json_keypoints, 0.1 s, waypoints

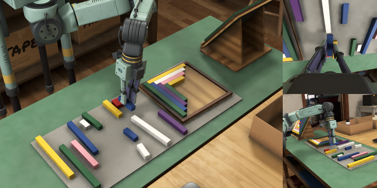R 634 44 879, 0 -15 -99, -3 -99 15, 17. Base. Camera 1419 -580 1769, -57 50 -66, 66 75 0
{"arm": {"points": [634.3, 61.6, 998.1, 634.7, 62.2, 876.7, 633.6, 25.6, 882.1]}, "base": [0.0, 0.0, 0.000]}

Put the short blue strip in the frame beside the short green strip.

{"arm": {"points": [652.2, 136.0, 998.6, 652.4, 137.2, 877.6, 651.5, 106.0, 881.4]}}
